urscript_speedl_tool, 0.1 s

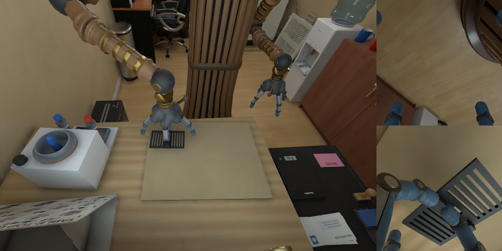R -68 638 497, 1 100 1, 0 1 -100, 10, tips 0 -15 162, 116 0 177, 0 15 162, -116 0 177. L 538 740 845, 11 99 1, -97 10 -23, 195, tips 0 110 179, 110 0 179, 0 -110 179, -110 0 179. Base. Camera 1492, 3 76 65, 100 -4 0

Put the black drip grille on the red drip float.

speedl(in_tool([-0.218, -0.097, -0.014, 0.00, 0.00, 0.00]), a=5) # right
rq_move(255) # right
set_thumb([0.000, 0.000, 0.000]) # right
set_index([0.000, 0.000, 0.000]) # right
set_middle([0.000, 0.000, 0.000]) # right
set_ring([0.000, 0.000, 0.000]) # right
speedl(in_tool([0.000, 0.000, 0.000, 0.00, 0.00, 0.00]), a=5) # left
rq_move(0) # left
set_thumb([0.000, 0.000, 0.000]) # left
set_index([0.000, 0.000, 0.000]) # left
set_middle([0.000, 0.000, 0.000]) # left
set_ring([0.000, 0.000, 0.000]) # left
set_base([0.000, 0.000, 0.00])
